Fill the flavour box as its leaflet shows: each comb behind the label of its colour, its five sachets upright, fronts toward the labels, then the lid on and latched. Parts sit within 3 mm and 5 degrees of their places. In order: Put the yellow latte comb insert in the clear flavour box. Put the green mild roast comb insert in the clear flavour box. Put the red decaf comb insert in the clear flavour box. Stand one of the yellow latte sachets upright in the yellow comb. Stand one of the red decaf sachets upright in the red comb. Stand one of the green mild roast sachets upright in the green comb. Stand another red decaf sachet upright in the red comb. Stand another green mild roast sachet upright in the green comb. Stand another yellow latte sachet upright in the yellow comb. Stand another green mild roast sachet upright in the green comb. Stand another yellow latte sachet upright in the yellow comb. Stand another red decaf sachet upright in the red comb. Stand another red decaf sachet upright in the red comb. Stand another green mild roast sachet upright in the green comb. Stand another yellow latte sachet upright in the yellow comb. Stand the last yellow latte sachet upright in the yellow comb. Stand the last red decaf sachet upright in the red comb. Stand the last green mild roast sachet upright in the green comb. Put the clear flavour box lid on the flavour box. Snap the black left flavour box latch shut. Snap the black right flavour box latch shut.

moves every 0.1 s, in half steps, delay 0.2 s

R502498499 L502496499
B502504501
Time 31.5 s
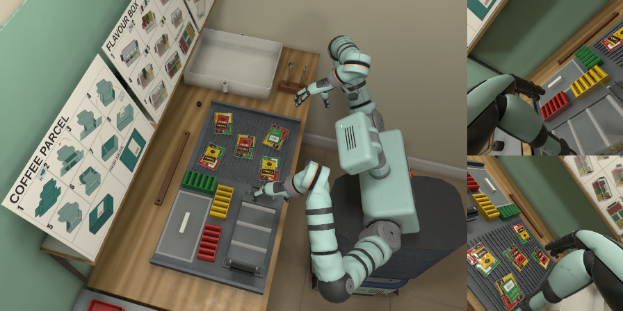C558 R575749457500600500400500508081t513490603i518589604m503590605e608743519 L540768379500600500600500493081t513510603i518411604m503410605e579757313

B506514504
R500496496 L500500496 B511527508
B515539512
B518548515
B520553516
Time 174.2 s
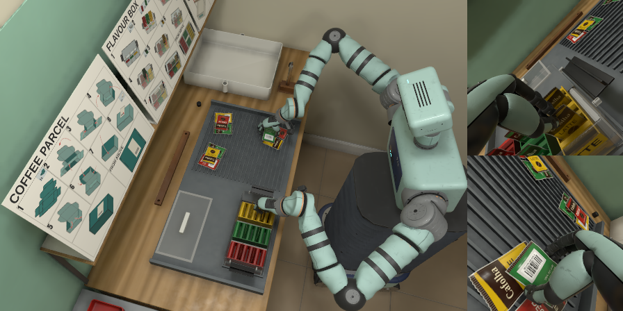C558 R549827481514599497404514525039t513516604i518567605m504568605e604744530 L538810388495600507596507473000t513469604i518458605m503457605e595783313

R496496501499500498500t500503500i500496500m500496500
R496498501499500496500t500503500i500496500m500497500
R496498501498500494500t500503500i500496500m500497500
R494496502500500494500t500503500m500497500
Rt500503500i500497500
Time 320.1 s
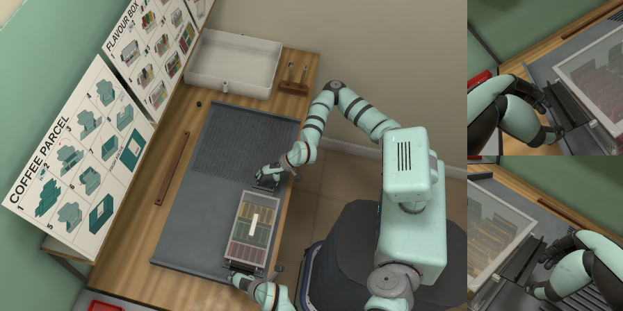C558 R541808411491594467403500526030t513518605i517560606m503561605e603765486 L520808330508594533597500475029t513481604i517439605m503440605e573745247

R497482486 L505482513
R498484488 L505484513
R500488487 L505488513
R500492489 L504490511
hold
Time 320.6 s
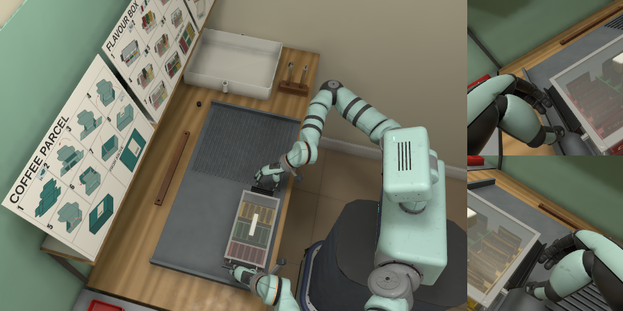C558 R540804408491594467403500526030t513518605i518560606m503561605e600763484 L521804333508594533597500475029t513481604i518439605m503440605e572744248

R502496499
L503498501
hold
R503494503t500498500i500502500m500502500 L503494497t500504500i500497500m500496500
R510478515t500492500i500508500m500508500 L502478482t500509500i500491500m500491500
R519458529t500490500i500510500m500510500 L504458466t500510500i500490500m500490500
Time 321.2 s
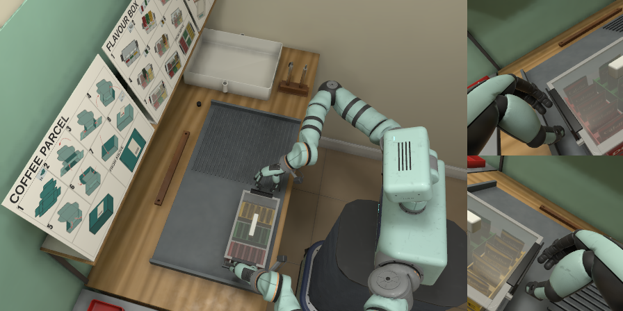C558 R540803407491594467403500526031t513518605i518561606m503561605e598763483 L521803335509594533597500475030t513482604i518439605m503439605e572744248

R535442532 L516442458i500493500
R550432530 L529432453
R554430529 L533430451
R548434527 L532434454
R530458517 L519460471
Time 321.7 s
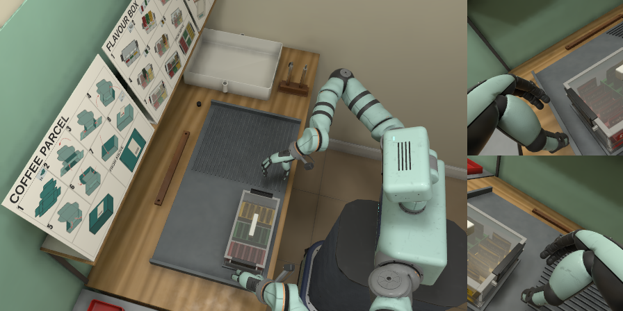C558 R548790414490594467403499526050t512508605i518570606m503571605e607754489 L525790324508594533597501475049t513491604i518430605m503430605e583736244

L507484491
R500498500
L498498501
hold
hold
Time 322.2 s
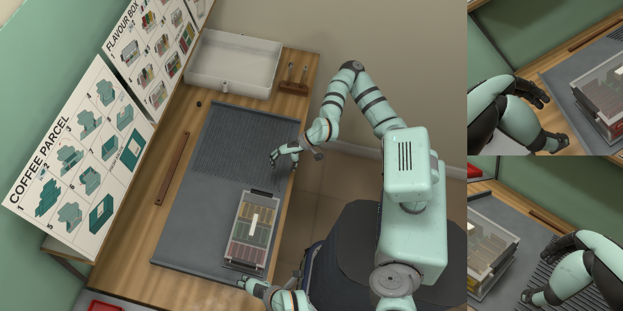C558 R553784417491594467403500526050t512508605i518571606m503571605e614747492 L528783319509594533597500475050t513492604i518430605m503429605e593732241

hold
hold
hold
hold
hold
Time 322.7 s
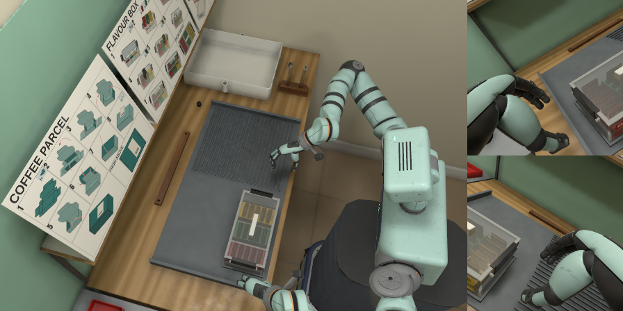C558 R553783416491594467403500526050t512508605i518571606m503571605e614747492 L528783319509594533597500475050t513492604i518430605m503429605e593732241

hold
hold
hold
hold
hold
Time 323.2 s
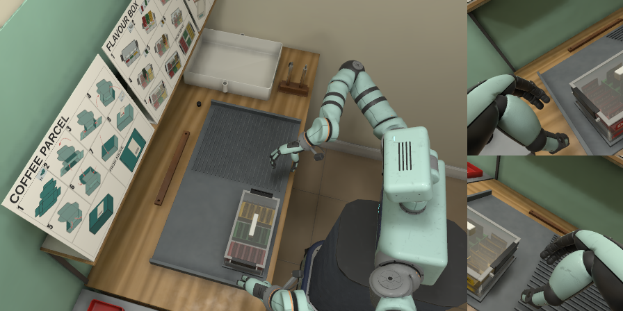C558 R553783416491594467403500526050t512508605i518571606m503571605e614747492 L528783319509594533597500475050t513492604i518430605m503429605e593732241

hold
hold
hold
hold
hold
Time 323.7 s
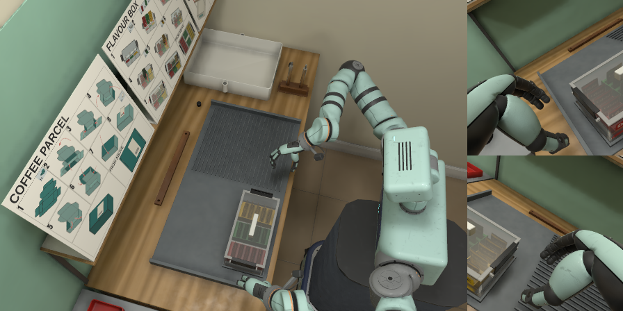C558 R553783416491594467403500526050t512508605i518571606m503571605e614747492 L528783319509594533597500475050t513492604i518430605m503429605e593732241

done
